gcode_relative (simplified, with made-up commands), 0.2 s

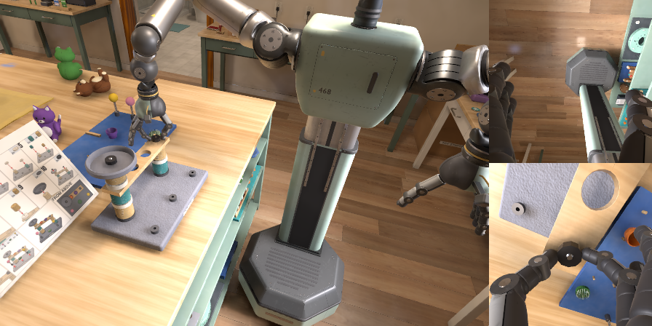R 273 -556 1027, -1 1 -100, 53 -85 -2, 25, tips 0 -23 145, 23 77 145, 0 20 147, -23 80 145. L 415 251 1150, 0 0 -100, 0 -100 0, 126, tips 0 76 145, 23 -74 147, 0 -74 147, -23 -74 147. Base. Camera 980 -34 1611, -75 -22 -63, -33 94 7

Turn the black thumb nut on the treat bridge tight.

T1 G91 G1 X0.0 Y0.0 Z0.0 A0.1 B0.1 C1.3 S26.4
T1 M100 (thumb) 0.0 -1.1 0.3
T1 M100 (middle) 0.0 1.1 0.3
